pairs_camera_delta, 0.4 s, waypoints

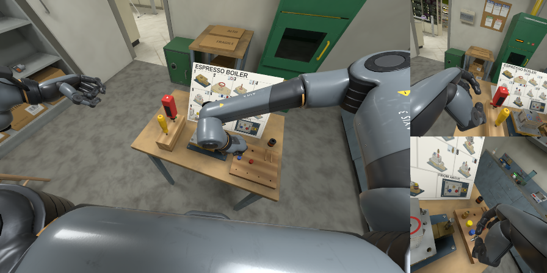R 109 64 570, 1 56 83, 95 -26 17, 0, tips 17 33 108, 24 53 109, 6 45 63, -14 43 56. L -336 -128 451, 76 33 56, 5 83 -56, 7, tips 17 -30 107, 25 -63 109, 6 -44 75, -13 -40 67. Base. Head 5 56. Camera 1434, 0 -56 -83

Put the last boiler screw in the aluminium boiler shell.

R: position x=-61 y=-34 z=+23 rotation rx=+0.3 ry=-5.4 rz=-7.0 thumb thumb_x=+1 thumb_y=+7 thumb_z=-3 index index_x=+0 index_y=-6 index_z=-3 middle middle_x=+0 middle_y=+0 middle_z=+0 ring ring_x=+0 ring_y=+0 ring_z=+0 | L: position x=+1 y=+0 z=+0 grip=+1 thumb thumb_x=+0 thumb_y=+0 thumb_z=+0 index index_x=+0 index_y=+0 index_z=+0 middle middle_x=+0 middle_y=+0 middle_z=+0 ring ring_x=+0 ring_y=+0 ring_z=+0 | base forward=+0 left=+0 turn_left=+0.0
